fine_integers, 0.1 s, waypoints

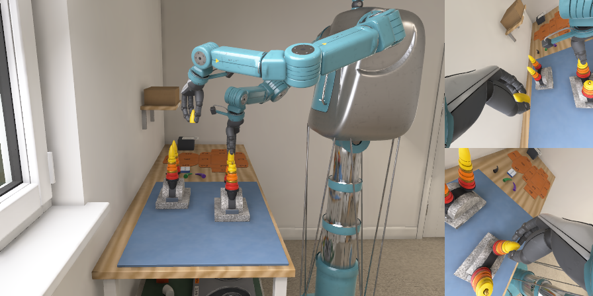R 442 -47 244, 2 28 -96, -5 -96 -28, 23, tips 14 27 125, 25 64 126, 6 65 126. L 581 144 404, -1 0 -100, -58 81 1, 17, tips 15 -27 125, 24 -59 125, 6 -59 126. Base. Camera 514 1286 573, -3 -97 -23, -100 2 1
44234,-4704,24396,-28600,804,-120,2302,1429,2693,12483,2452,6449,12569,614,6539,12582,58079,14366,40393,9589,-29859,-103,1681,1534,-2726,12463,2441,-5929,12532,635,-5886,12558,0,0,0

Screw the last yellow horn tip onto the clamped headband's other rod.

44271,-4805,26496,-28588,-1193,162,3893,1529,1893,12483,2352,7449,12569,614,7439,12582,56678,13467,39093,9594,-29869,-120,178,1638,-3712,12164,2264,-5274,12310,596,-5647,12423,-20,-37,-3
